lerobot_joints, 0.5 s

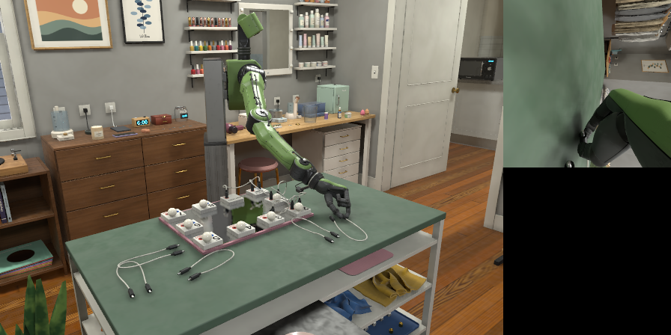R joints -15 65 39 11 15, 303 -830 855, 8 -80 -60, 100 9 1, 0, tips 15 37 123, 17 59 124, 7 45 63, -10 43 56. Torso joints 726. Base. Camera -128 -2048 1415, 9 95 -29, 99 -11 -2
{"j1.pos": -15.2, "j2.pos": 64.7, "j3.pos": 39.0, "j4.pos": 10.8, "j5.pos": 15.3, "grip.pos": 0, "thumb_x.pos": 15.2, "thumb_y.pos": 37.0, "thumb_z.pos": 123.0, "index_x.pos": 16.6, "index_y.pos": 59.0, "index_z.pos": 124.2, "middle_x.pos": 6.5, "middle_y.pos": 44.9, "middle_z.pos": 63.2, "ring_x.pos": -10.3, "ring_y.pos": 42.6, "ring_z.pos": 56.0, "t1.pos": 726.4, "forward.pos": 0.0, "left.pos": 0.0, "turn_left.pos": 0.0}

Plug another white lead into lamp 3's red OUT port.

{"j1.pos": -23.6, "j2.pos": 70.4, "j3.pos": 44.9, "j4.pos": 8.5, "j5.pos": 24.3, "grip.pos": 0, "thumb_x.pos": 15.1, "thumb_y.pos": 38.4, "thumb_z.pos": 122.5, "index_x.pos": 16.3, "index_y.pos": 57.0, "index_z.pos": 124.2, "middle_x.pos": 6.5, "middle_y.pos": 44.8, "middle_z.pos": 64.6, "ring_x.pos": -10.2, "ring_y.pos": 42.4, "ring_z.pos": 57.2, "t1.pos": 726.5, "forward.pos": -0.1, "left.pos": 0.0, "turn_left.pos": 0.0}
